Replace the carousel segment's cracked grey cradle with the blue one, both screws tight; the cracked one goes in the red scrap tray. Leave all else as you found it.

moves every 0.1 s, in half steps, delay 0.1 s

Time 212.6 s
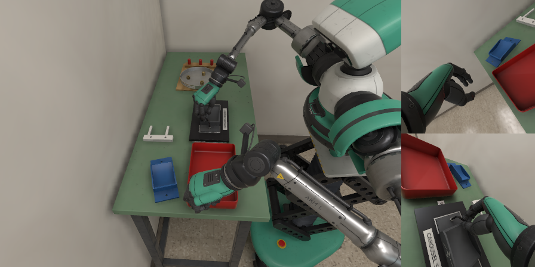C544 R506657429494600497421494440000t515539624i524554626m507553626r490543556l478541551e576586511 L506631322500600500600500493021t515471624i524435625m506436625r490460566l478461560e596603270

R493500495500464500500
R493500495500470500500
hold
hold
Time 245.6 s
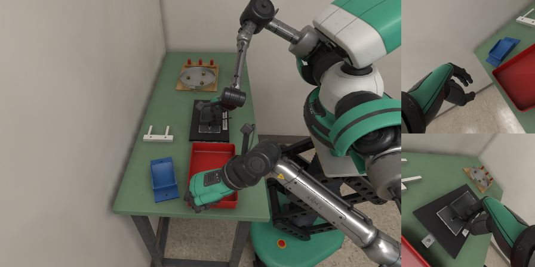C544 R518656425501600508472493596000t515539624i524554626m506553625r490543556l478541551e552572466 L506631322500600500600500493021t515471624i524435625m506436625r490460566l478461560e596603270

hold
hold
hold
R498502505500480500500e509488509
R496502511499458503500
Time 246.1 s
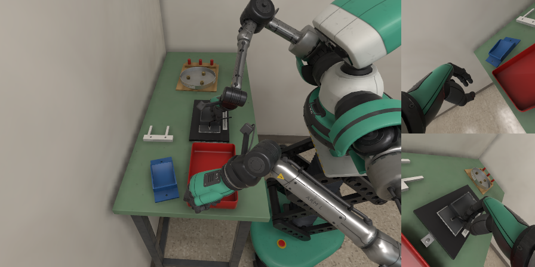C544 R517656425501600508469493595000t515539624i524554626m506553625r490543556l478541551e552572467 L506631322500600500600500493021t515471624i524435625m506436625r490460566l478461560e596603270

R492500515499436503500
R486500518499418503500e534482570
R485502519499408503500t503516494m500491495e545484583
R483502515497406504500e552496593
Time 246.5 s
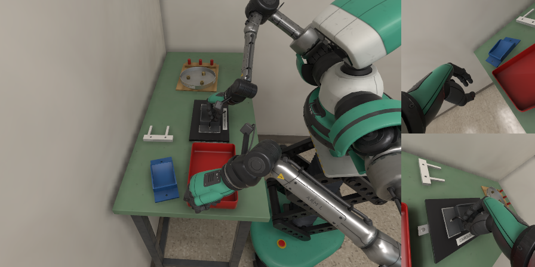C544 R515656429496600506426493567000t515539624i524554626m506553625r490543556l478541551e558568477 L506631322500600500600500493021t515471624i524435625m506436625r490460566l478461560e596603270

R480500510496408502500e552530608
R478500506496408502500e554570621
R476502505496408502500e556586611
R477502502496410502500e553562577
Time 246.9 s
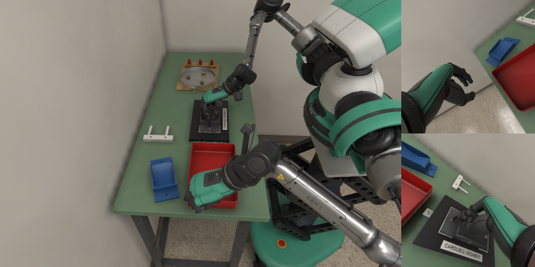C544 R511656430493600500400493504000t515539624i524554626m507553625r490543556l478541551e569574499 L506631322500600500600500493021t515471624i524435625m506436625r490460566l478461560e596603270

R479500497498418501500
R483500493497426499500
R484498490497432499500
R484500490496436502500
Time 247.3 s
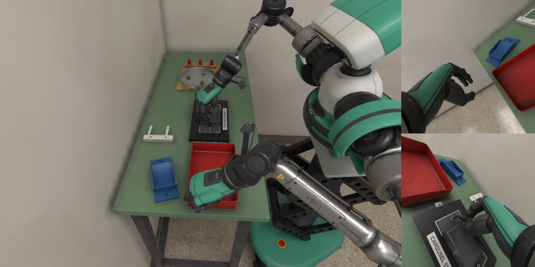C544 R507656429496600495415494447000t516539624i524554626m507553625r490543556l478541551e577582510 L506631322500600500600500493021t515471624i524435625m506436625r490460566l478461560e596604270

R486500489498440501500e486546507
R488500488498438501500e478576506
R489500487500428500500e468574493
R490500485500418500500
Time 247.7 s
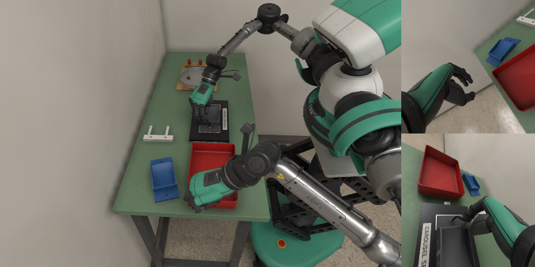C544 R504656427499600493448493415000t516539624i524554626m507553625r490543556l478541551e574591511 L506631322500600500600500493021t515471624i524435625m506436625r490460566l478461560e596603270

R494498478498410501500
R497500475498408501500
R500500473498406501500e432522424
R506500475499406503500e435510416
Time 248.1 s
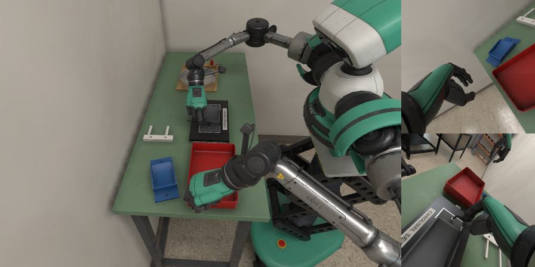C544 R503656422504600493512493401000t516539624i524554626m507553625r490543556l478541551e562602502 L506631322500600500600500493021t515471624i524435625m506436625r490460566l478461560e596603270

R511500477501406502500e442506408
R513500480501406502500e448504403
R516500483501408502500e455500402
R519502484503410501500e470492410
